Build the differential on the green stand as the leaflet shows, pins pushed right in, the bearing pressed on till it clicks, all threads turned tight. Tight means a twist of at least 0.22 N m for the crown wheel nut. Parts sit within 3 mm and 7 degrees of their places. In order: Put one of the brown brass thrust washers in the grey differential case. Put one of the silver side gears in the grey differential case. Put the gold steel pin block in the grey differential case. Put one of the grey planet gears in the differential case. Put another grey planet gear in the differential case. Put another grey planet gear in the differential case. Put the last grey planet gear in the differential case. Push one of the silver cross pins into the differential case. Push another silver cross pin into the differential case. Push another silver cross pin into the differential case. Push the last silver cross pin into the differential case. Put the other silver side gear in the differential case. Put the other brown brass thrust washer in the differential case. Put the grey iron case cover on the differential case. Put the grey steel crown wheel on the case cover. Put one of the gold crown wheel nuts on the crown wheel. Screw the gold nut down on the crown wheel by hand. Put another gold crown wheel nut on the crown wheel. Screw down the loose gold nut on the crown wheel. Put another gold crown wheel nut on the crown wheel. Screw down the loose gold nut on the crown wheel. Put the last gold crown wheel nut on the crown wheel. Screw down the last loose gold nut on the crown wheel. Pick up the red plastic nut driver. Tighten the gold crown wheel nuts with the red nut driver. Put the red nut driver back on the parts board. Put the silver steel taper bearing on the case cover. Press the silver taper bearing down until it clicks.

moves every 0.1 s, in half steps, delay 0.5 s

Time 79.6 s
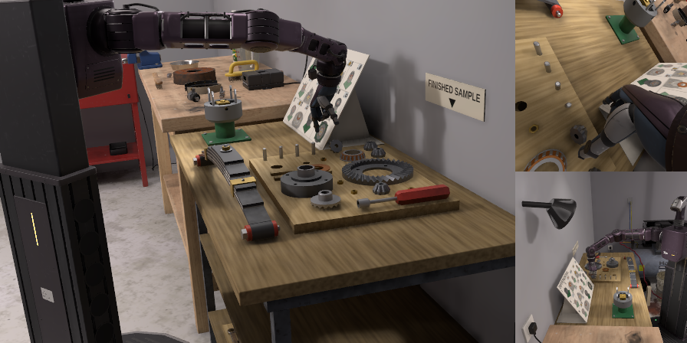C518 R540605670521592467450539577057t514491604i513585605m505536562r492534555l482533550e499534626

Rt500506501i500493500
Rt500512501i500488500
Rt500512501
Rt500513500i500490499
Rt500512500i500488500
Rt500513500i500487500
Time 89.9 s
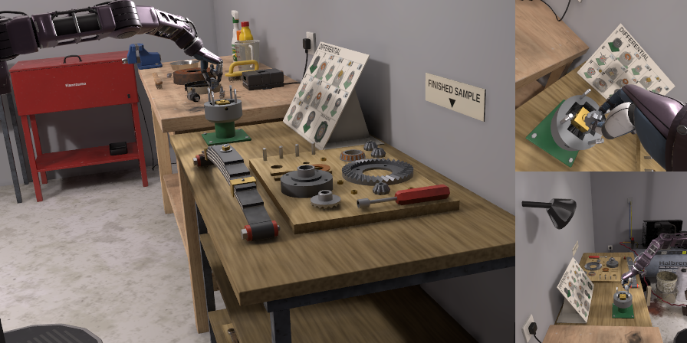C518 R459582740500600500597500523001t515530604i515550605m505538553r491536547l482535543e408524673

R493532499502500499500
R491546500
R491544500
R491534500
R493522499
R495516498
R496512500t502512496i501487496
R496506500t501504499i500496499
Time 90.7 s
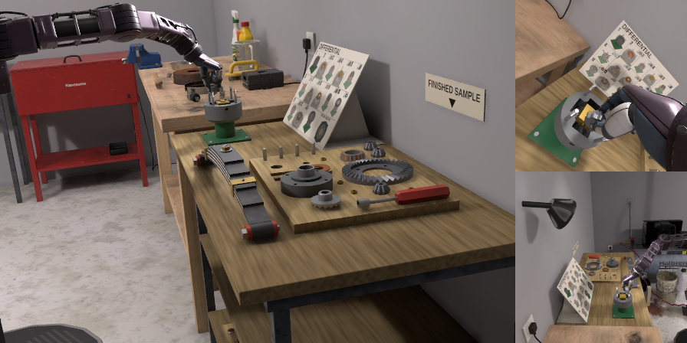C518 R459589740500600500597500523001t515530604i515550605m505538553r491536547l482535543e408529674

Rt500499500i500501500
Rt500497500i500503500
Rt500496500i501504500
hold
Rt500498500i500503500
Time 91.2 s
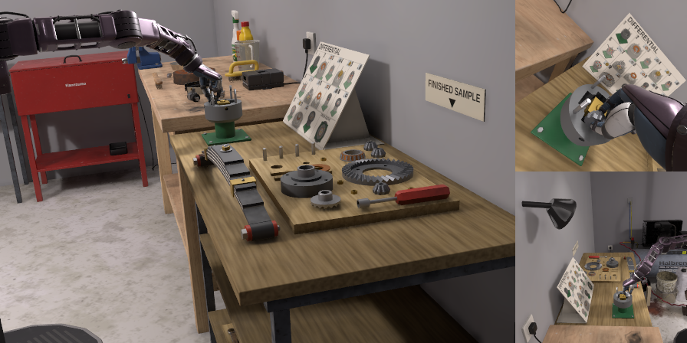C518 R458595740500600500597500523001t515530604i515550605m505538553r491536547l482535543e408531674

hold
Rt500498500i499500500m500499502r500500501l500500501
Rt499498500i499500500m500500505r500499503l500499503
Rt498497500i498501500m500500505r500498506
Rm500500505l501498504
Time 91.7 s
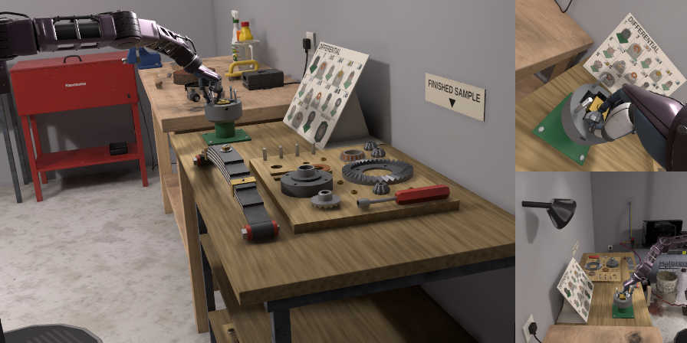C518 R458595740500600500597500523010t515525605i515556605m505538553r491536547l482535543e408531674

Rm500500504r500500503l501499503
Rm500499503r500500502l500500502
R497490499m500500502r500500502l500500501
R497478499l500500501
R498466501m500500501
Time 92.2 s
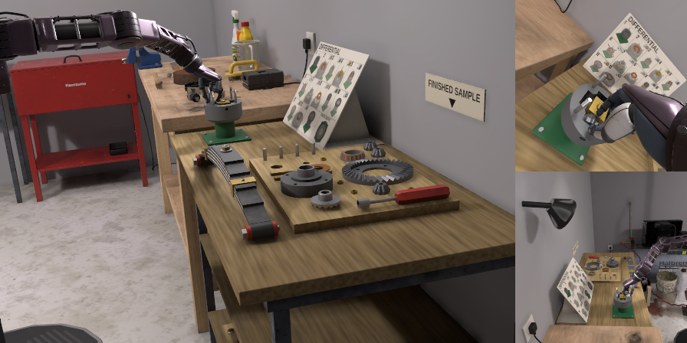C518 R458595740500600500597500523012t514523604i514556605m505537557r491534551l481534545e408531674

R499458503m500500501r500500501l500500501
R500458500m500500501e500472500
R500464500m500500501l501500501
R500474500r500500501
Rm500500501
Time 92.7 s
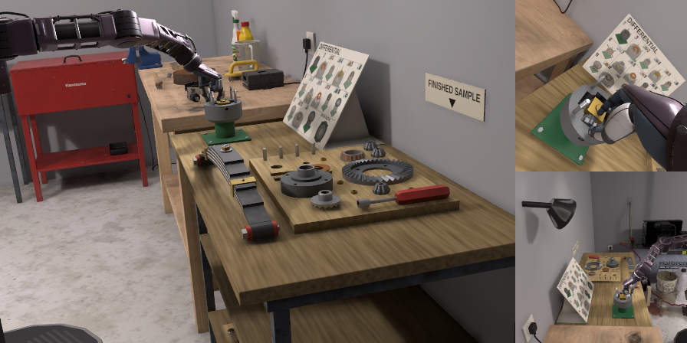C518 R458593740500600500597500523013t513522604i513557605m505537561r491534554l482533548e408530673

Rl500500501
hold
hold
hold
hold
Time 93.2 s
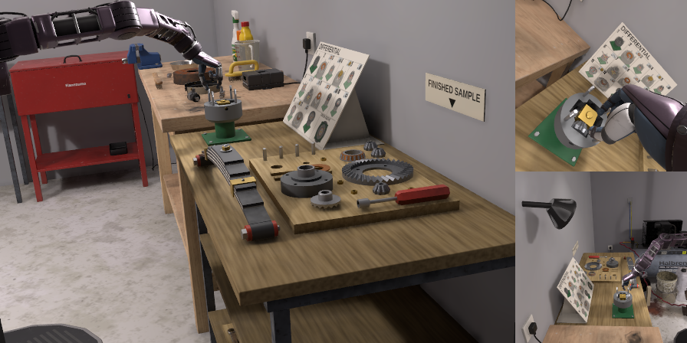C518 R458584740500600500597500524012t513522604i513557605m505536562r491534555l482533549e408525673

hold
hold
Rt500499500i500502500
Rt500492502i499509502
Rt499481501i499521501
Rt500473500i500527499
Rt500475497i500523497
Ri501513497
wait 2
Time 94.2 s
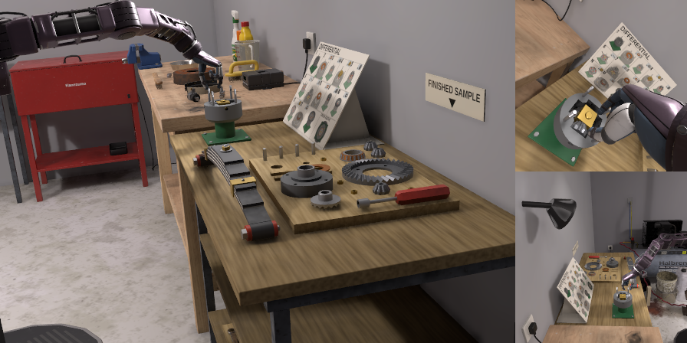C518 R458584740500600500597500523024t513515606i512566607m505536562r491534556l482533550e408525673

hold
Rt500499500
hold
R497496499t500505501i499495501
R503484488t500511499i499486495
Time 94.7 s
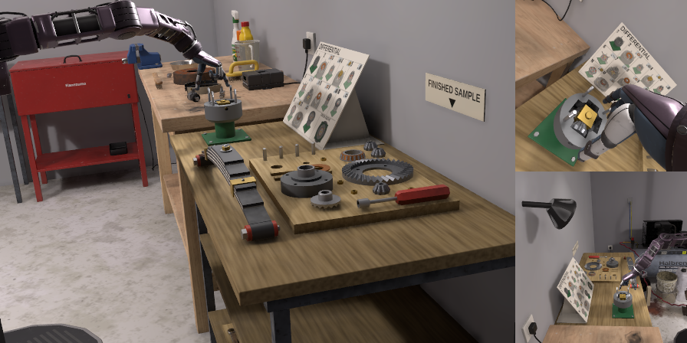C518 R458584740500600500597500523060t513490603i513589604m505536562r491534556l482533550e408525673

R509470472500498500500t500515492i500483489
R521462443t500514488i500486487
R531464421500496500500t500510491i500497497
R539476406500496500500t500506498i500496499m500500499r500500499l500500499
R542490398500496500500t500502497i500499498m499500500r501500500l501500500e521488410
R543496395500496500500t500502499i501496497m500500499r500500499l501500499
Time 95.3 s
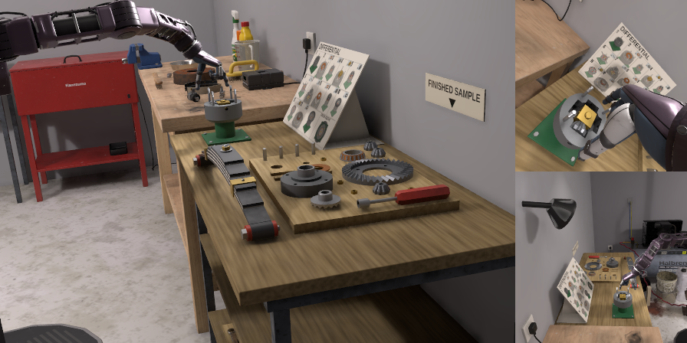C518 R459582738500600500597500524048t513497604i512578603m505536562r491534556l482533550e410523670

R543498395500496500500t500506498i501494498m500500498r500500497l501500498
R543498395500496500500t500499498i500501499m500500501r499500500l500499500
R542498393498496501500m500500501r500500501l500500501
R542498393498496501500e497504428
R543500395500496500500e493502435
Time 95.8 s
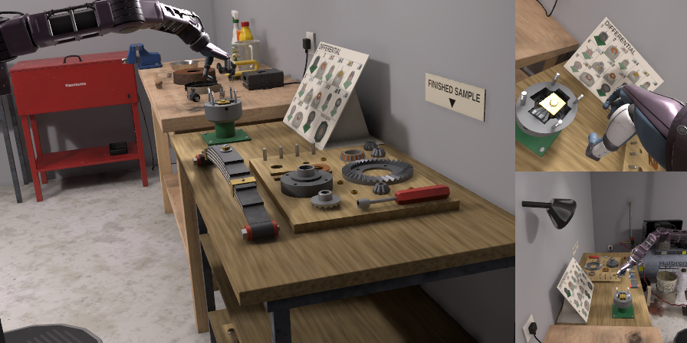C518 R469576716500600501596500527030t513510593i513568593m505536562r492534555l482533550e416519648

R544506397499496498500i500501500
R541518400499496498500
R534546415500496500500
R527574432
R518590454500498500500
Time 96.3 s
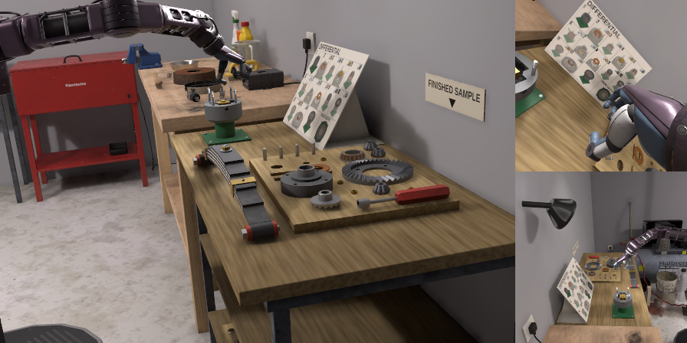C518 R481576689500600500595500530030t513510591i513568591m505536562r492534555l482533550e416520628

R510590471
R506570484
R502548490
R498522496499500498500
hold
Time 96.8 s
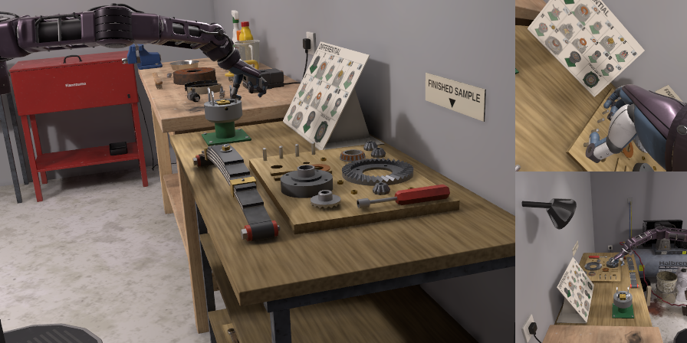C518 R490586668500600500594500533031t513509591i513569591m505536562r492534556l482533550e415526621

R496498500
hold
hold
B502496501
B504488504
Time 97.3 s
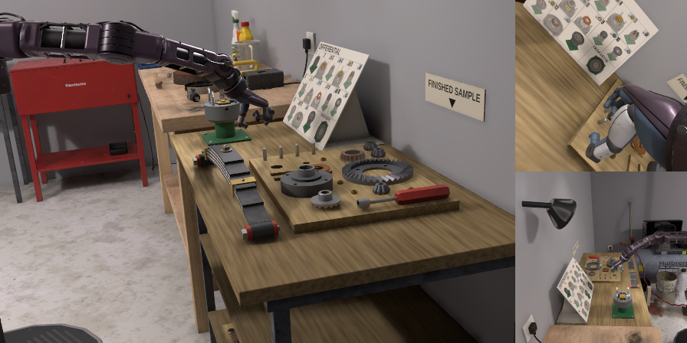C518 R492602663500600500594500534031t513509591i513569591m505536562r492534556l482533550e415535623

B507479506
B511471509
B514463511
B516457513
B518451515
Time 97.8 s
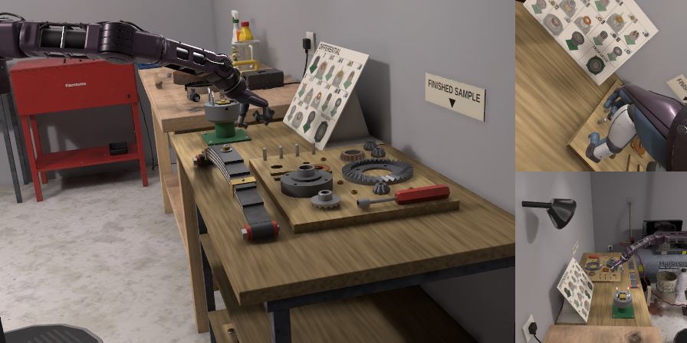C518 R493601664501600500594500534031t513509591i513569591m505536562r492534556l482533550e417535623

B520447516
B522443517
B522441517
B522441518
B522442518
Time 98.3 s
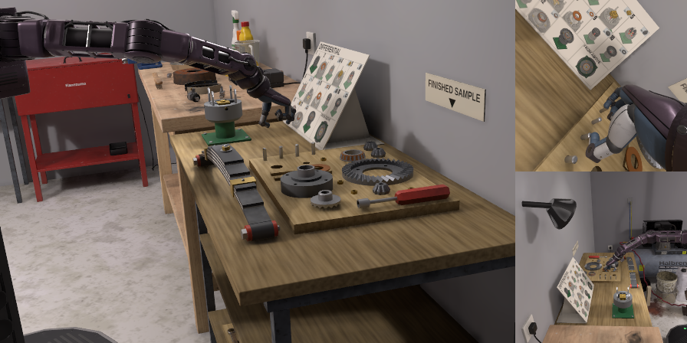C518 R512602662500600500592500538031t513509591i513569591m505536562r492534556l482533550e437535619

B522443517
B520447516
B519451515
B517456513
B514463511
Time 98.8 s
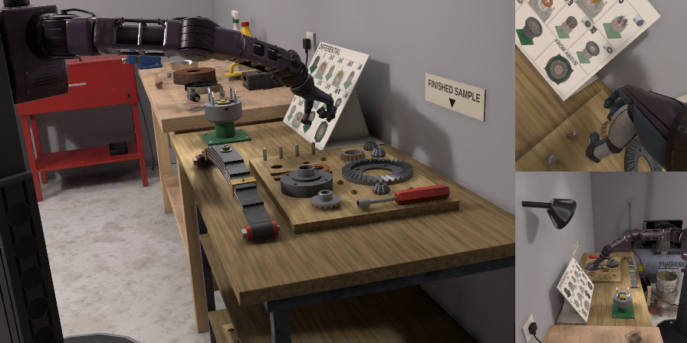C518 R540602662500600500590500544031t513509591i513569591m505536562r492534556l482533550e468535614

B510471509
B508479507
B505487504
hold
hold
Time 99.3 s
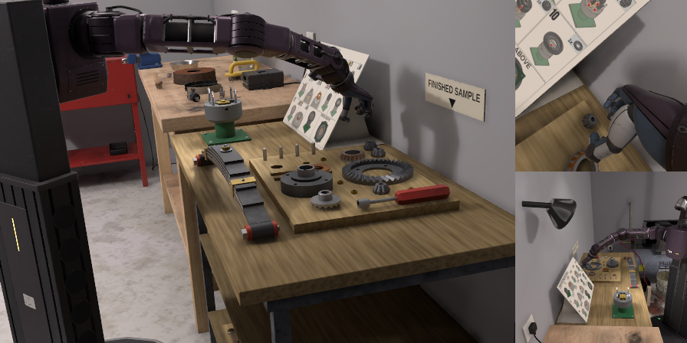C518 R564602664500600500587500548031t513509591i513569591m505536562r492534556l482533550e494535612

hold
hold
hold
R498512501
R497522504
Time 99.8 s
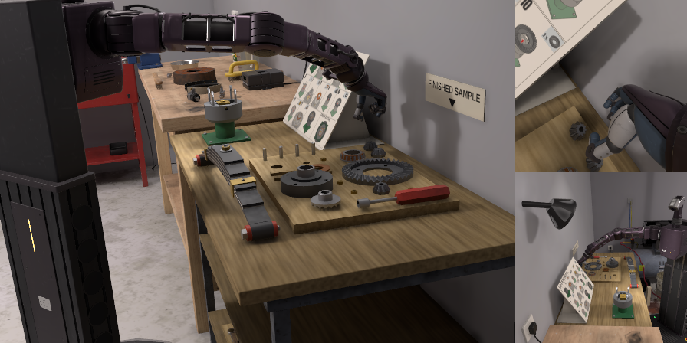C518 R569602665500600500587500550031t513509591i513569591m505536562r492534556l482533550e500535612

R497534504
R497538504
R497536504
R497526504
R496512502
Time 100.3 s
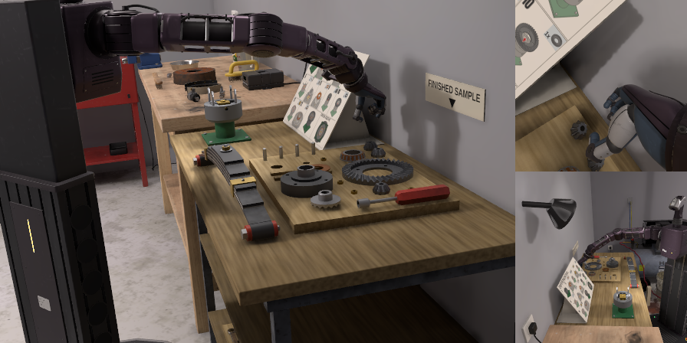C518 R569604665500600500587500550031t513509591i513569591m505536562r492534556l482533550e500536613

hold
hold
hold
hold
hold
